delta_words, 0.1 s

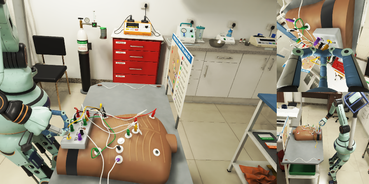R -229 475 511, 64 67 36, -62 17 77, 0, tips 0 -9 133, 6 3 131, -7 6 134. Base. Camera 631, 3 50 86, 100 -6 0

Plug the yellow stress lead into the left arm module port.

R right 1 tipaway 0 close 1t500509493i491495493m512491489 B500500500
